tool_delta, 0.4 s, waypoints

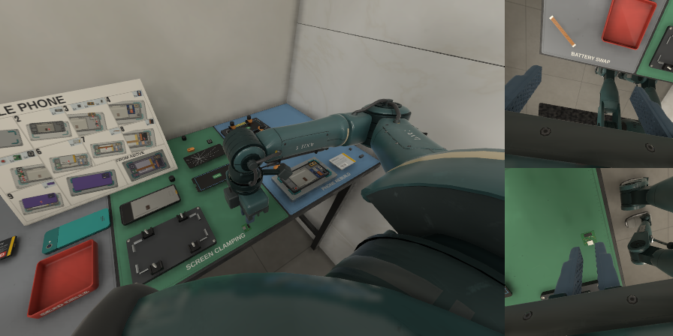R -12 418 254, 1 100 1, 48 0 -88, 17. L -449 210 24, 0 100 0, 85 0 53, 110. Base. Head -32 45. Camera 482, 0 71 71, 100 0 0

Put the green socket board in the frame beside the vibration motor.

R485503529500499493500 L500500500 B500500500 E501500
